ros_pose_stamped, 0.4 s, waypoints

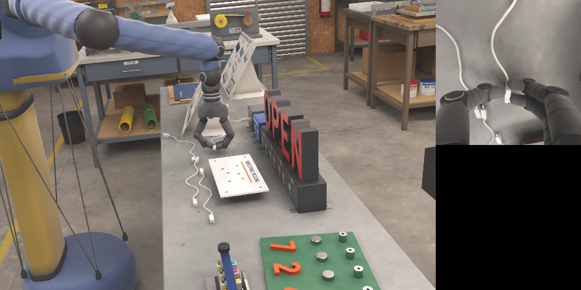R 703 -496 19, -2 -8 -100, 96 -29 1, 4, tips 0 -16 158, 15 7 160, -15 14 160. Base. Camera 570 -2105 673, 8 93 -37, 99 -12 -8
pose: {position: {x: 0.7026, y: -0.4962, z: 0.0195}, orientation: {x: 0.803, y: 0.594, z: -0.031, w: 0.028}}
gripper: {position: 0.0037}
thumb: {thumb_x: 0.0000, thumb_y: -0.0159, thumb_z: 0.1580}
index: {index_x: 0.0152, index_y: 0.0070, index_z: 0.1601}
middle: {middle_x: -0.0152, middle_y: 0.0136, middle_z: 0.1601}
base: {forward: 0.0000, left: 0.0000, turn_left: 0.000}

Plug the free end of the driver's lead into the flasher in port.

pose: {position: {x: 0.7257, y: -0.4679, z: 0.0924}, orientation: {x: 0.675, y: 0.731, z: 0.025, w: 0.093}}
gripper: {position: 0.0000}
thumb: {thumb_x: 0.0000, thumb_y: -0.0025, thumb_z: 0.1505}
index: {index_x: 0.0152, index_y: -0.0044, index_z: 0.1537}
middle: {middle_x: -0.0152, middle_y: 0.0019, middle_z: 0.1541}
base: {forward: -0.0001, left: 0.0000, turn_left: 0.000}
